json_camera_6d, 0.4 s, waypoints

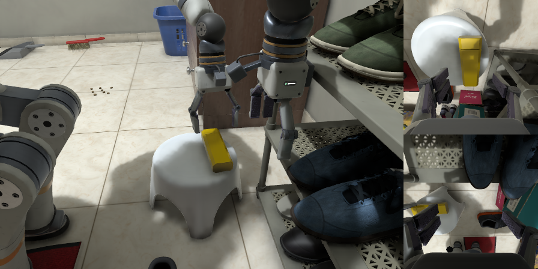R 125 2 499, 1 82 57, 10 56 -82, 120. L 35 -26 708, 6 94 34, 98 -12 15, 90. Camera 636, -1 -82 -57
{"right": {"position": [0.125, 0.002, 0.499], "rotation": [0.995, -0.068, 0.074, 0.100, 0.565, -0.819], "gripper": 0.120}, "left": {"position": [0.035, -0.026, 0.708], "rotation": [-0.177, -0.322, 0.930, 0.982, -0.118, 0.146], "gripper": 0.090}}

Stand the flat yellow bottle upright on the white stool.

{"right": {"position": [0.125, 0.002, 0.499], "rotation": [0.995, -0.068, 0.075, 0.100, 0.565, -0.819], "gripper": 0.120}, "left": {"position": [0.038, 0.024, 0.727], "rotation": [-0.176, -0.322, 0.930, 0.983, -0.115, 0.146], "gripper": 0.080}}
